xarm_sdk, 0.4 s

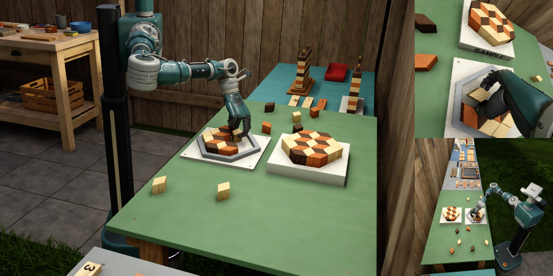R 417 -356 55, -15 19 -97, 61 -75 -24, 43, tips 14 18 124, 24 76 126, 6 76 125, -10 40 59, -22 41 52. Base. Camera 298 -1746 650, 1 91 -41, 100 0 1
arm.set_servo_cartesian([417.4, -356.2, 54.8, -165.9, -0.2, 38.9])
arm.set_gripper_position(384)
arm.move_thumb(14.4, 17.5, 124.4)
arm.move_index(24.0, 76.1, 125.6)
arm.move_middle(6.3, 75.6, 124.9)
arm.move_ring(-9.9, 40.1, 59.2)
arm.move_little(-22.3, 40.7, 52.3)
base.move(0.0, 0.0, 0.0)

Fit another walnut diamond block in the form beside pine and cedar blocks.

arm.set_servo_cartesian([402.7, -340.7, 54.7, -165.8, -0.2, 39.0])
arm.set_gripper_position(389)
arm.move_thumb(14.6, 16.9, 124.4)
arm.move_index(24.0, 76.3, 125.5)
arm.move_middle(6.2, 75.4, 124.8)
arm.move_ring(-10.1, 40.2, 63.3)
arm.move_little(-21.7, 39.8, 59.3)
